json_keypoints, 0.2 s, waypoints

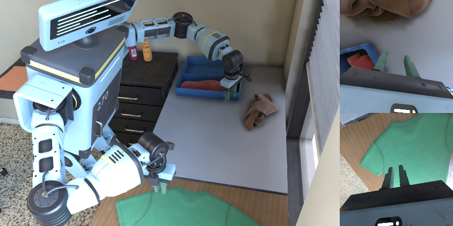R 398 -295 161, 1 0 -100, 100 -4 1, 15. L 550 323 93, -1 0 -100, -43 -90 0, 44. Base. Camera 670 -860 1038, -26 71 -66, 96 27 -8
{"right": {"points": [397.3, -295.2, 281.0, 380.6, -294.5, 160.9, 415.5, -295.8, 161.1]}, "left": {"points": [551.5, 322.9, 213.0, 536.6, 294.1, 93.1, 564.2, 352.0, 92.9]}, "base": [0.0, 0.0, 0.000]}

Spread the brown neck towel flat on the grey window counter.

{"right": {"points": [397.3, -295.4, 281.1, 380.6, -294.6, 161.0, 415.5, -295.9, 161.2]}, "left": {"points": [573.5, 299.9, 211.0, 571.9, 267.5, 91.1, 573.0, 331.6, 90.9]}, "base": [-0.1, 0.0, 0.000]}
